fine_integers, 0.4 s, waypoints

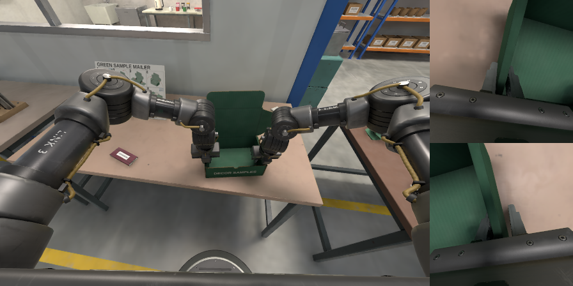R 552 -198 22, 30 0 -95, 5 -100 2, 26. L 532 45 38, 19 0 -98, 7 -100 1, 16. Base. Head 1 48. Camera 125 2 607, 67 1 -74, 2 -100 0
55182,-19763,2178,30952,862,4813,2624,53184,4545,3820,31220,1140,3002,1597,0,0,0,164,8389

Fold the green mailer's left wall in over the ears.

55435,-19900,826,30886,950,5443,2624,53765,4553,3865,31225,1121,3865,929,3,0,-5,168,8388
